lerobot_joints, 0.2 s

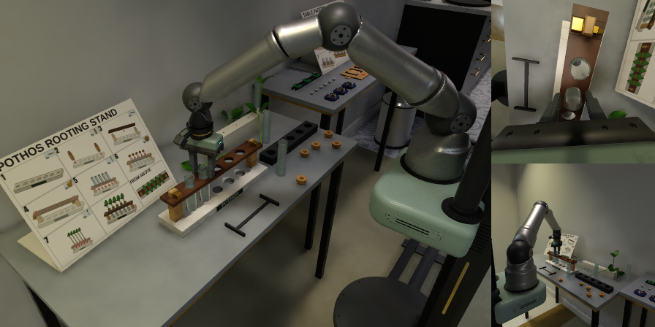R joints -40 50 -7 75 7 55 108, 550 371 904, 0 0 -100, 97 24 0, 42. Torso joints 538. Camera -62 992 1523, 49 -66 -57, -80 -60 0
{"j1.pos": -40.4, "j2.pos": 50.1, "j3.pos": -7.2, "j4.pos": 75.4, "j5.pos": 6.6, "j6.pos": 54.8, "j7.pos": 108.2, "grip.pos": 38, "t1.pos": 538.3}

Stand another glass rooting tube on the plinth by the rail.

{"j1.pos": -40.3, "j2.pos": 48.5, "j3.pos": -7.5, "j4.pos": 74.7, "j5.pos": 6.5, "j6.pos": 57.1, "j7.pos": 108.1, "grip.pos": 38, "t1.pos": 538.3}
